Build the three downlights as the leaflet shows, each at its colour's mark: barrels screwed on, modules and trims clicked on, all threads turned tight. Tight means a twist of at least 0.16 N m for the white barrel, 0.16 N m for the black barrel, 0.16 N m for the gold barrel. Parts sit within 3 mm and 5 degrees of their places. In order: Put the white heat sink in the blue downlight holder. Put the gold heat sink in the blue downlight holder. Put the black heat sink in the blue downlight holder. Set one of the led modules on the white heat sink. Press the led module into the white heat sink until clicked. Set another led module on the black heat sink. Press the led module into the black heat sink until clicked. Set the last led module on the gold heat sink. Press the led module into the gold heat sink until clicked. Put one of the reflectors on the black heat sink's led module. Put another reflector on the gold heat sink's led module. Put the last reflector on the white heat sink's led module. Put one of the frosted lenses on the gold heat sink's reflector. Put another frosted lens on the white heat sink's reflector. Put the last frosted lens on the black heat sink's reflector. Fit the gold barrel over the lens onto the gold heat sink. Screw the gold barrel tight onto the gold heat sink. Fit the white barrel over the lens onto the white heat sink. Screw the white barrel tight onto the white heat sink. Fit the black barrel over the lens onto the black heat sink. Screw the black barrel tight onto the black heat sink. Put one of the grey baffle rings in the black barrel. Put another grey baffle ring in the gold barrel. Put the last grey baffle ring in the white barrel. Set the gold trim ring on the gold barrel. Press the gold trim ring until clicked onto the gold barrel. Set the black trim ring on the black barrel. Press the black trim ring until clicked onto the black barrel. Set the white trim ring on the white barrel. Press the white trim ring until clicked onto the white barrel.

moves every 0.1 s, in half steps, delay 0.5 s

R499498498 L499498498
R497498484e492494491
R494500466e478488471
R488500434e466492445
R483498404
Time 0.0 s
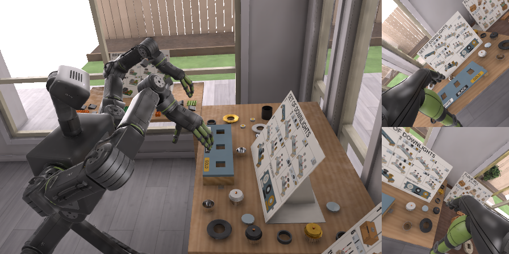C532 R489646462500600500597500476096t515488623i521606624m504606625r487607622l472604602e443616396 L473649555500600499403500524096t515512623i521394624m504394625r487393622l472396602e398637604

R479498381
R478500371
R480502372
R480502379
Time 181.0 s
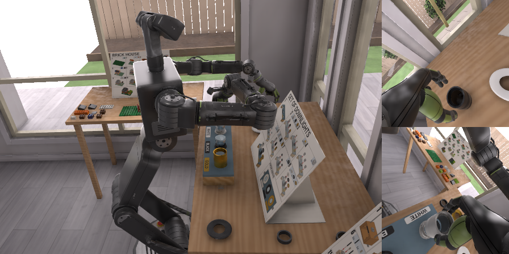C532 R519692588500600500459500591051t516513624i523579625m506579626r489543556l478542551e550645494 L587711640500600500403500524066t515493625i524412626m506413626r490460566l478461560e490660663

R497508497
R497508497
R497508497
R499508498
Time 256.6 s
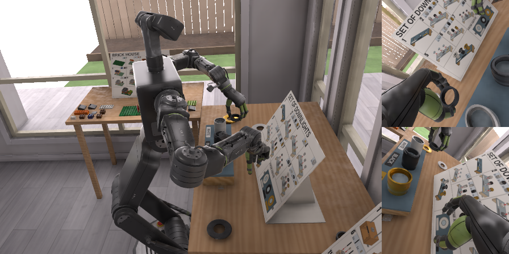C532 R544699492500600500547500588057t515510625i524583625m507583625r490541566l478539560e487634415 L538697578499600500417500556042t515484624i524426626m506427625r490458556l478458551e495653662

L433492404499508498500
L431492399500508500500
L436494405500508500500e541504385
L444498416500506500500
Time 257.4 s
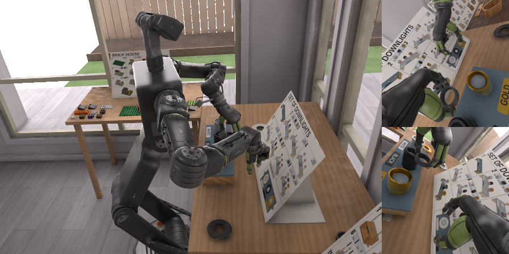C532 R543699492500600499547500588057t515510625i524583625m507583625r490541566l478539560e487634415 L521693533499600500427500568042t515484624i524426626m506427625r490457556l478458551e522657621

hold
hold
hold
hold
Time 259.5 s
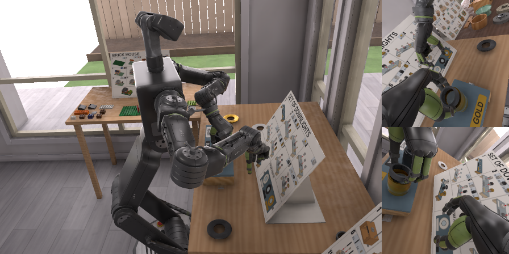C532 R543699493500600500547500588057t515510625i524583625m507583625r490541566l478539560e487634415 L513698522492599492428500569042t516484624i524426626m506427625r490457556l478458551e521664616

L493502495509500492500t500489499i499506499m500504499
L494502500t500497500i500502500m500502500
Lt500501500i500499500m500499500
L497500503t500503500i500497500m500497500
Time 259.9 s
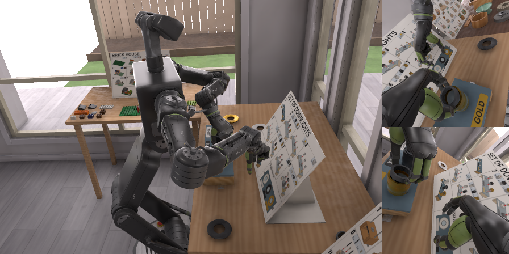C532 R544699493500600499547500588057t515510625i524583625m507583625r490541566l478539560e487634415 L513699523495600495428500569042t516484624i524426626m506427625r490457556l478458551e522663615

Lt500505500i500495500m500494500
Lt500506500i500492500m500490500r500500503l501502502
Lt500502500i500495500m500489500r500501504l500501502
Lt499500500m500492500r500502507l501502505
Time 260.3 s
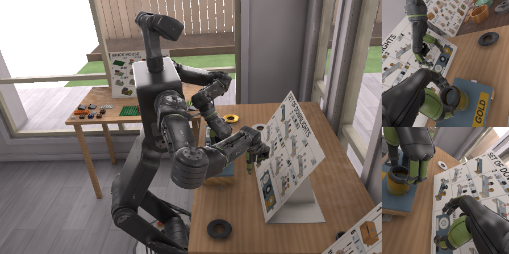C532 R544699493500600500547500588057t515510625i524583625m507583625r490541566l478539560e487634415 L513700522500600500428500569044t516485625i524425626m506427625r490457556l478458551e522662611

Lm500499500r500501504l500500504
Lm500502500r500499503l500501503
Lr500500502l500500502
Lm500502500r500500502
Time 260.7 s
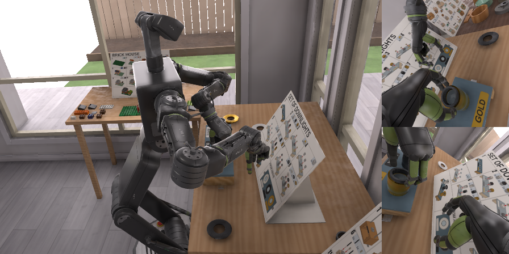C532 R543699493500600500547500588057t515510625i524583625m507583625r490541566l478539560e487634415 L513700522499600500428500569056t516490625i524418626m506420625r490458557l478459552e522663612

Ll501500502
R496498498 L498496501t500506500i500493500m500494500r500500501
R494498484 L500484506t500518500i500482500m500481500r500501501
R491498463500496500500 L502472514t500520499i499483500m500480500l500500501
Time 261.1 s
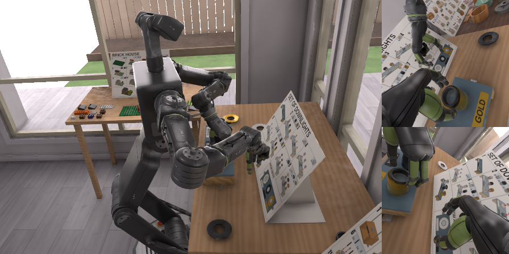C532 R544699493500600500547500588057t515510625i524583625m507583625r490541566l478539560e487634415 L513700522499600500428500569057t515489625i524418626m506417625r490459564l478460557e522663612

R489498433500490500500e445492492 L510470542500496500500m500486500r500501501
R487498408500484500500e432496495 L520476572500492500500i500495499e490478574
R491498392500480500500 L531486600500488500500e475480606
R497500381500478500500 L538492618500484500500e458482626
R509500376500482500500 L540496626500480500500
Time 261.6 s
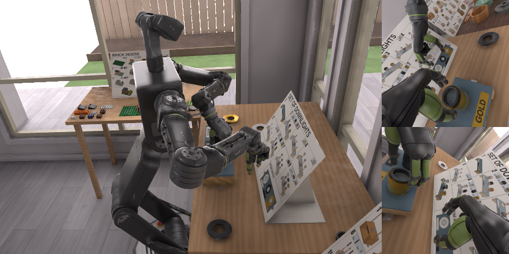C532 R543699490500600499546501589057t515510625i524583625m507583625r490541566l478539560e483633414 L513698523499600500428500569081t515501625i524405626m506405626r490459565l479460559e523661613

R522500378500486500500 L540500626500480500500
R538502382 L539502625500478500500
R556502391497502500500 L538504623500476500500
R575502406495512497500 L533504627502476499500e401476588
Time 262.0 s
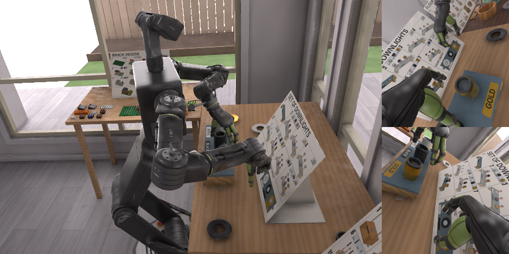C532 R541699469500600500536500593057t515510625i524583625m507583625r490541566l478539560e471633413 L519694540499600500423500564096t515510624i524397625m506396626r490460566l478461559e517657634

R588502424493518492500 L527506630502476499500e395468580
R587500451493522492500 L519506632500476500500
R583500476495526494500 L513510631500476500500
R591504492493534492500 L509514630500478500500
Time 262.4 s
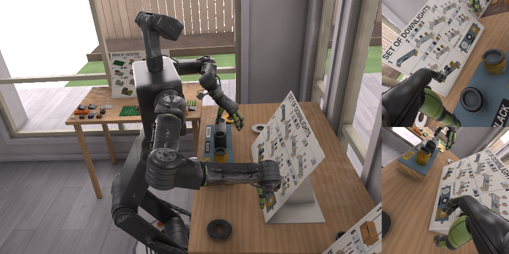C532 R548700443500600501529499596057t515510625i524583625m507583625r490541566l478539560e474634413 L528694566500600499414500551096t515510624i524396625m506396626r490460566l478461559e499654659

R603508500495544491500 L506522627501480502500
R615514504498550491500 L508530620500482500500
R616522503500554494500 L509538608500484500500
R607532505502552496500 L506546593500486500500
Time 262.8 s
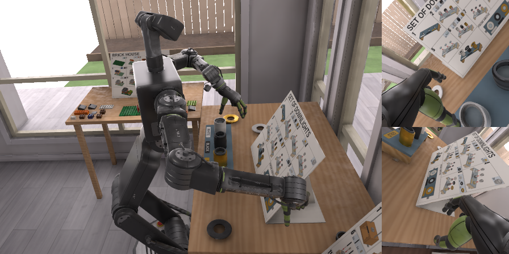C532 R566700429504600498542500591057t515510625i524583625m507583625r490541566l478539560e487635415 L534696594500600500406500535096t515510624i524396625m506396626r490460566l478461559e474648674

R590542504500546494500 L504554578500488500500
R568552505500538494500e557518530 L501562560502492499500
R549558505502532496500e547516530 L501568544502494499500
R530552504500522497500 L499560527500494500500
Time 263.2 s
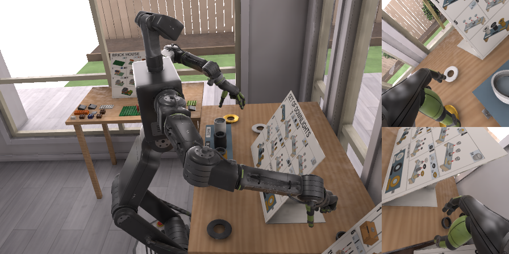C532 R589703428507600495569499573057t515510625i524583625m507583625r490541566l478539560e502637419 L536702620500600499402500521096t515510624i524396625m506396626r490460566l478461559e455644679

R514546504499512498500 L499546511
R504526505 L498526501
R500506503500502497500
hold
